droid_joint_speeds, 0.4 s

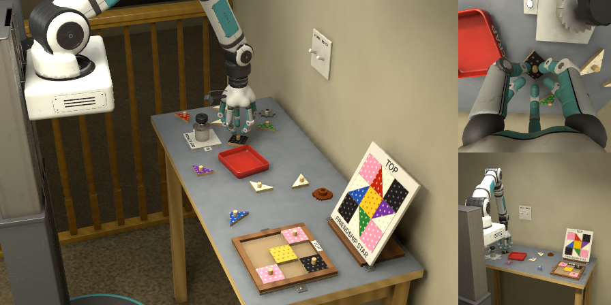R joints -23 59 95 0 26 -22, 555 206 57, 0 0 -100, 71 71 0, 35, tips 0 -25 147, 24 -8 146, 15 21 147, -15 21 146, -25 -8 146. Torso joints 890. Base. Camera 112 -1512 1060, 20 83 -53, 97 -24 0

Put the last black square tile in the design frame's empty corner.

[-0.01, 0.16, -0.11, 0.00, -0.05, 0.01, 0.86, 0.000, 0.020, 0.000, -0.016, 0.006, 0.001, -0.009, -0.014, 0.000, 0.009, -0.012, -0.002, 0.014, 0.005, 0.000, 0.000, 0.000, 0.000, 0.000]
